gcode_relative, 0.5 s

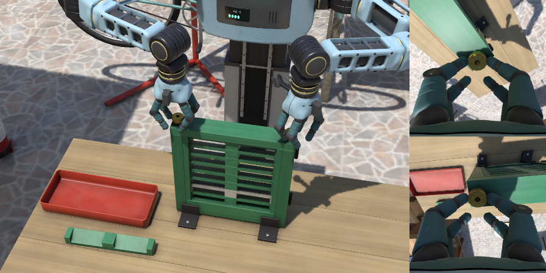R 461 -131 1103, 0 0 -100, 8 100 0, 26, tips 19 -21 131, 19 21 132, -19 18 131, -19 -19 131. L 455 158 1103, 1 0 -100, -77 64 -1, 26, tips 19 20 132, 19 -22 132, -19 -19 131, -19 18 131. Base. Camera 1393 150 1987, -70 -16 -69, -21 98 -2

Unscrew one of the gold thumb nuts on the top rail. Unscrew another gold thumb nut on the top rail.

T1 G91 G1 X-3.0 Y11.0 Z0.2 A0.0 B-0.1 C35.2 S8.1
T1 M100 (thumb) 0.0 16.3 -5.9
T1 M100 (index) 0.0 -25.3 -10.9
T1 M100 (middle) 0.0 -21.3 -10.0
T1 M100 (ring) 0.0 20.7 -10.1
T2 G91 G1 X-10.5 Y4.0 Z-0.2 A0.1 B0.1 C35.3 S8.1
T2 M100 (thumb) -0.1 -17.0 -6.9
T2 M100 (index) 0.0 22.1 -10.2
T2 M100 (middle) 0.0 19.9 -9.5
T2 M100 (ring) 0.0 -21.8 -9.7
